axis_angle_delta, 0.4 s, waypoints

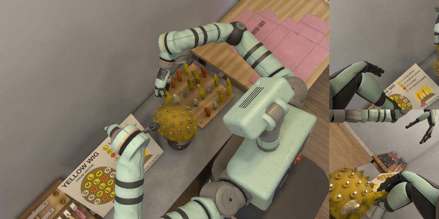R 477 22 387, -6 5 -100, -7 100 5, 12, tips 13 27 104, 21 50 106, 4 52 105. L 420 276 539, 0 0 -100, -100 0 0, 81, tips 13 10 103, 18 -89 104, 3 -90 105. Base. Camera 93 340 1302, 34 -26 -91, -78 -61 -12

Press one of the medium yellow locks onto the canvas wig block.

right position: 0.0 0.0 -0.4; rotation: 0.28 -0.87 -0.40 0.3; gripper: 0.1; thumb: 0.3 2.3 -1.0; index: -0.4 -1.3 -0.5; middle: 0.0 -1.1 -0.5
left position: -0.1 -0.1 0.0
base: 0.1 0.0 0.0
